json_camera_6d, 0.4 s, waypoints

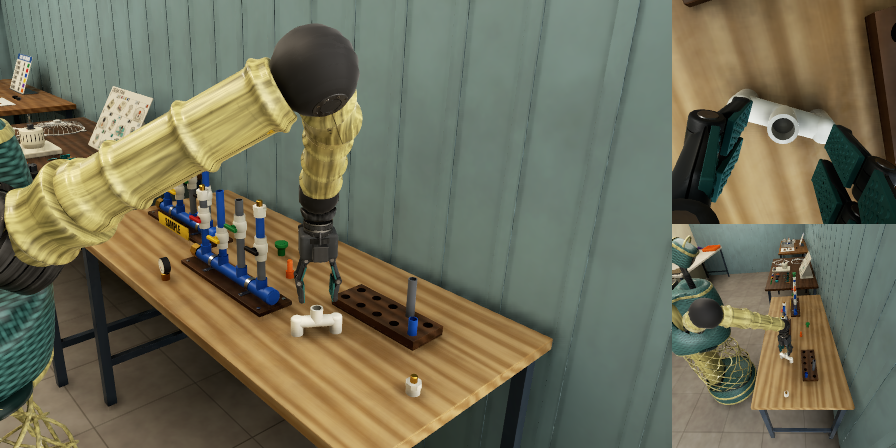R -42 150 1297, -3 93 38, 99 -4 15, 60. Base. Camera 720, 3 -93 -36
{"arm": {"position": [-0.042, 0.150, 1.297], "rotation": [-0.156, -0.375, 0.914, 0.987, -0.036, 0.154], "gripper": 0.060}, "base": [0.000, 0.000, 0.000]}

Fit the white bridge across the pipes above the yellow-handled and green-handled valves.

{"arm": {"position": [-0.042, 0.152, 1.297], "rotation": [-0.157, -0.375, 0.914, 0.987, -0.034, 0.156], "gripper": 0.060}, "base": [0.000, 0.000, 0.000]}
